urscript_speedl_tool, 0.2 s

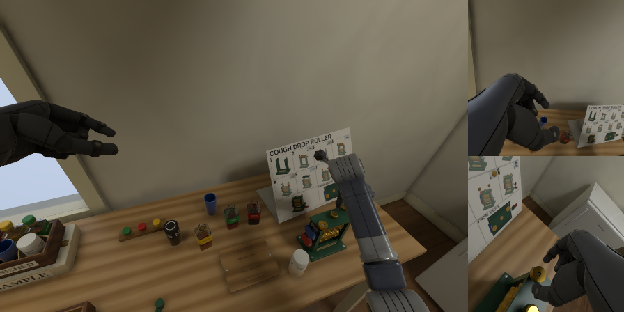R 366 561 453, 0 100 0, 88 0 47, 23, tips 15 21 125, 15 73 126, 7 44 74, -10 40 66, -22 39 59. L -191 182 265, 72 58 38, 47 0 -88, 19, tips 15 -23 124, 15 -70 126, 6 -44 74, -10 -40 66, -21 -39 59. Base. Camera 753, 0 63 78, 100 0 0

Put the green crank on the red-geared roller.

speedl(in_tool([-0.004, -0.004, -0.004, 0.00, 0.00, 0.00]), a=5) # right
rq_move(196) # right
set_thumb([0.000, 0.000, 0.000]) # right
set_index([0.000, 0.000, 0.000]) # right
set_middle([0.000, 0.000, 0.000]) # right
set_ring([0.000, 0.000, 0.000]) # right
set_little([0.000, 0.000, 0.000]) # right
speedl(in_tool([-0.002, 0.006, -0.006, 0.00, 0.00, 0.00]), a=5) # left
rq_move(206) # left
set_thumb([0.000, 0.000, 0.000]) # left
set_index([0.000, 0.000, 0.000]) # left
set_middle([0.000, 0.000, 0.000]) # left
set_ring([0.000, 0.000, 0.000]) # left
set_little([0.000, 0.000, 0.000]) # left
set_base([0.002, -0.001, 0.00])
